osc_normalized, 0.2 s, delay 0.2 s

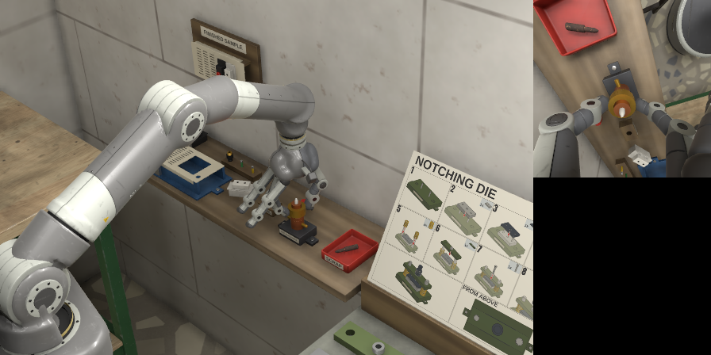R 739 209 88, 0 0 -100, -98 19 0, 37, tips 0 -32 176, 30 125 157, 0 29 177, -30 124 157. Base. Camera -141 -1206 1350, 40 71 -58, 84 -53 -6

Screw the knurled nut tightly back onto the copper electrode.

[0.000, 0.000, -0.005, 0.001, 0.003, -0.486, 0.75, 0.000, -0.012, 0.009, 0.000, -0.042, 0.032, 0.000, 0.018, 0.016, 0.000, -0.025, 0.015, 0.000, 0.000, 0.000]
